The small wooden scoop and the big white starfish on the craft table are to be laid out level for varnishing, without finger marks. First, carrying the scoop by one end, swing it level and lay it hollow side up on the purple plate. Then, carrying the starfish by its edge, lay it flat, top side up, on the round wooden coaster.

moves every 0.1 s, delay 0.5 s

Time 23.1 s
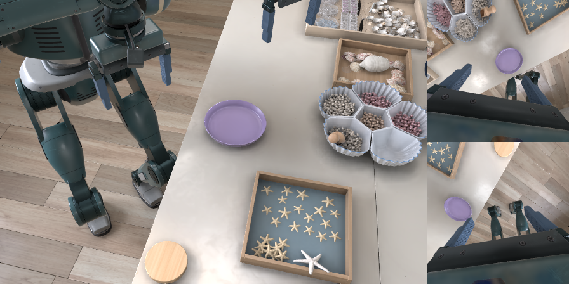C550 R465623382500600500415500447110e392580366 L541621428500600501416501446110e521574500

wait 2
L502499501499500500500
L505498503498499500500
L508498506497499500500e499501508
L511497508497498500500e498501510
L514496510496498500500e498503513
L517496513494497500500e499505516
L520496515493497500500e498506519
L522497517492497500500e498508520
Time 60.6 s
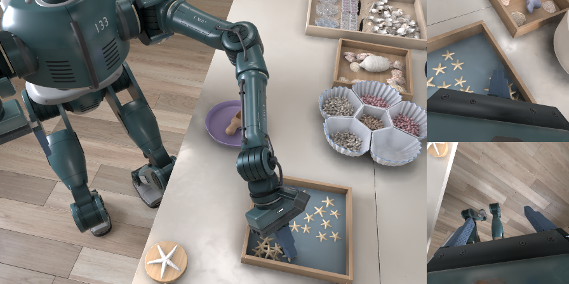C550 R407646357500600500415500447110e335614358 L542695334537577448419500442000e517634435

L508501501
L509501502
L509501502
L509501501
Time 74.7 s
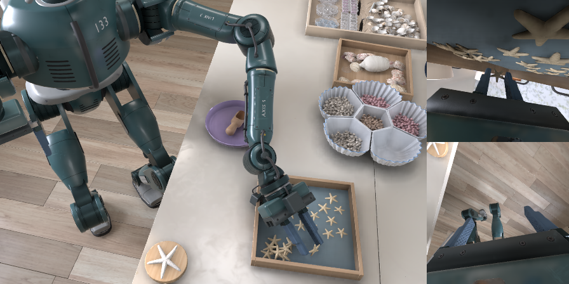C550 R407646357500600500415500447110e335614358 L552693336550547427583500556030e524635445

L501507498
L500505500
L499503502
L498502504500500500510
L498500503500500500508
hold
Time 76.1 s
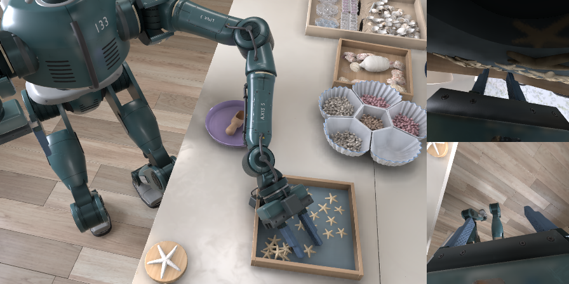C550 R407646357500600500415500447110e335614358 L552695336550547427583500556038e524637444

L491501499501503500500
L490501499500503500500
L490501499500503501500
L493502499500503501500
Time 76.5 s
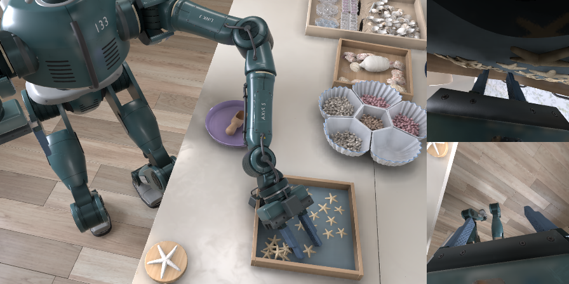C550 R407646357500600500415500447110e335614358 L551696336549549428583500556038e524636444

L495500499
L498495500
L499489500
L500489500
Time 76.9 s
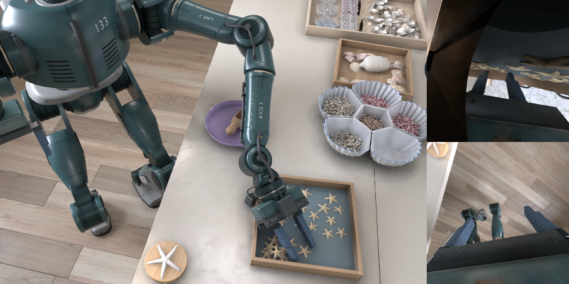C550 R407646357500600500415500447110e335614358 L548696336546550426585500553038e524636444

hold
hold
hold
L497483506
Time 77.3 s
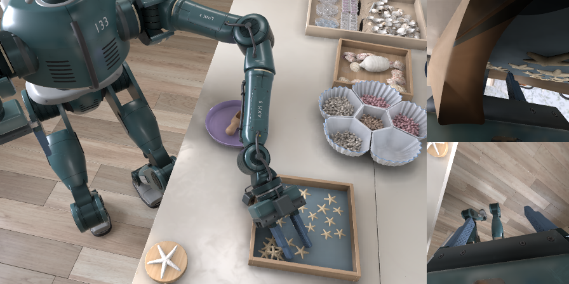C550 R407646357500600500415500447110e335614358 L546695336544550425586500551038e524635444

L493466513501500500504
L487460523505500503500e507470523
L481465531510500506507e506469527
L477469536513500507500
L476470538514501507503
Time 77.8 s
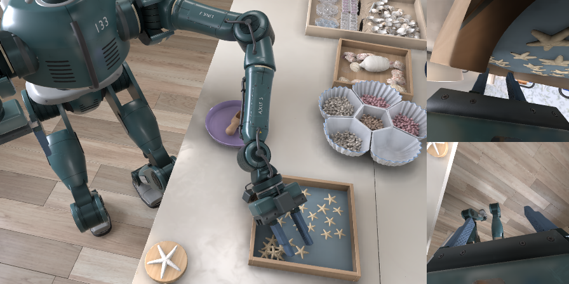C550 R407646357500600500415500447110e335614358 L546693336544550425586500551038e524633445

L476473537513501508500
L480477532511500507500
L487487519507500504500
hold
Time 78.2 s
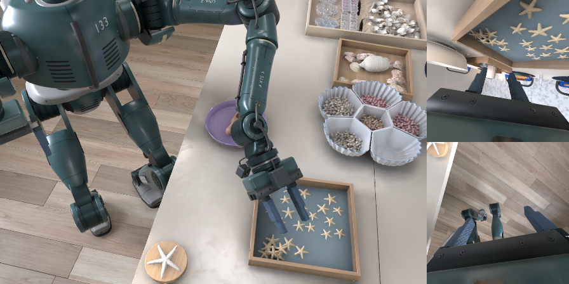C550 R407646357500600500415500447110e335614358 L541678344542557429586500551047e527622454

hold
hold
L500500500
hold
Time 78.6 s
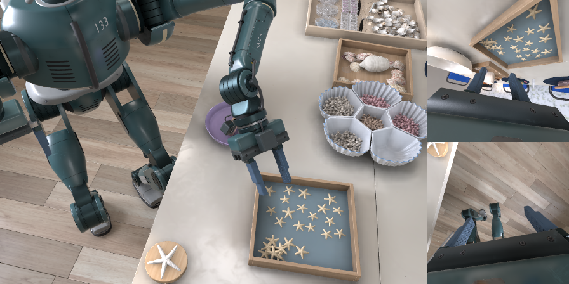C550 R407646357500600500415500447110e335614358 L531666359535572440586500550050e527611464

hold
hold
hold
hold
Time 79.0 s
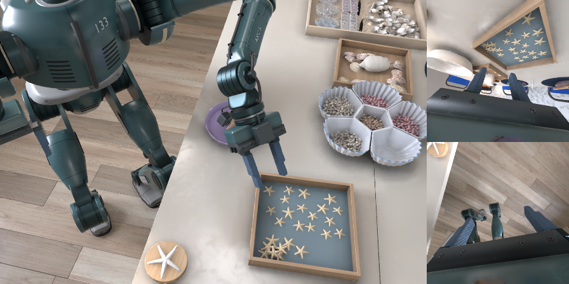C550 R407646357500600500415500447110e335614358 L530665361534574442587500550050e527610465

hold
hold
hold
hold
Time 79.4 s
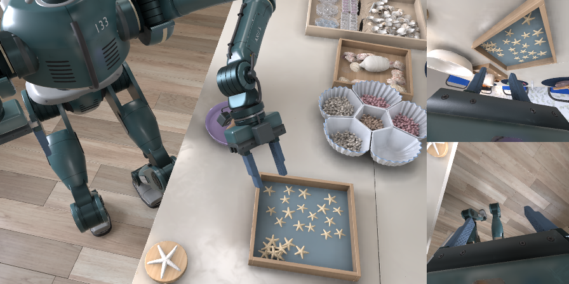C550 R407646357500600500415500447110e335614358 L530665361534574442586500550050e527610465

hold
hold
hold
hold
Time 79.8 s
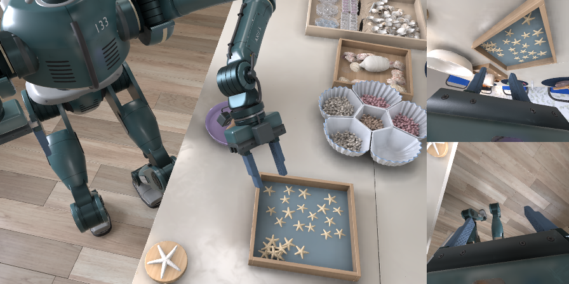C550 R407646357500600500415500447110e335614358 L530665361534574442586500550050e527610465

done
